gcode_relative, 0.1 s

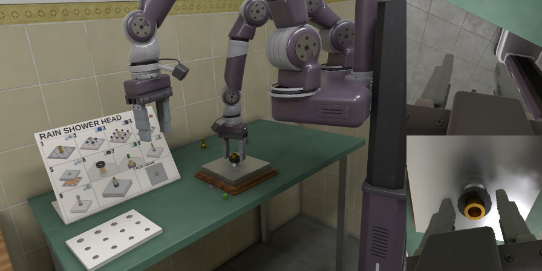R 338 64 79, 0 1 -100, -100 -9 0, 54. L 261 492 311, 0 -1 -100, -1 -100 1, 52. Base. Camera -255 953 510, 60 -74 -31, -79 -61 -10

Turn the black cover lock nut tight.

T1 G91 G1 X0.1 Y0.1 Z-0.7 A-0.1 B0.1 C12.0 S54.5
